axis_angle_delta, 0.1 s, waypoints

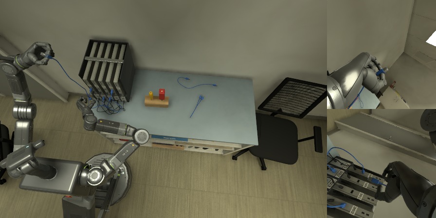R 517 -56 300, 93 -7 -37, 8 100 1, 18, tips 17 24 106, 17 70 108, 6 44 74, -10 40 66, -21 39 59. L 513 -67 737, -34 -94 6, -89 30 -35, 2, tips 18 -34 107, 19 -56 107, 6 -46 63, -10 -43 55, -22 -42 51. Base. Camera 97 -587 1354, 35 3 -93, 11 -99 1

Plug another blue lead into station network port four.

right position: 1.3 -0.5 0.0; gripper: 2.0; thumb: 0.0 0.0 0.0; index: 0.0 0.1 0.0; middle: 0.0 0.0 0.0; ring: 0.0 0.0 0.0; little: 0.0 0.0 0.0
left position: 0.1 -0.1 0.0; rotation: 0.09 -0.50 0.86 0.2; gripper: 0.0; thumb: 0.0 -0.5 -0.2; index: 0.1 0.5 -0.3; middle: 0.0 0.0 0.0; ring: 0.0 0.1 0.0; little: 0.1 0.2 0.2
base: 0.1 0.0 0.0
